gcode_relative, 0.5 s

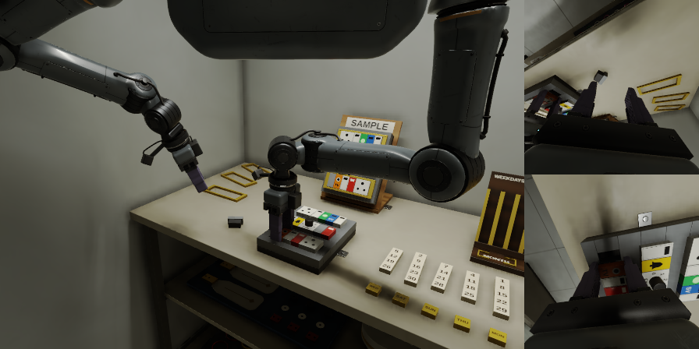R 213 21 55, 0 0 -100, 87 -50 0, 44. L 305 254 146, 26 -30 -92, 90 42 11, 52. Base. Camera -560 -12 500, 93 10 -35, 10 -99 -1

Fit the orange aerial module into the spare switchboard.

T1 G91 G1 X0.0 Y-0.1 Z10.9 A0.0 B0.0 C0.0 S33.9
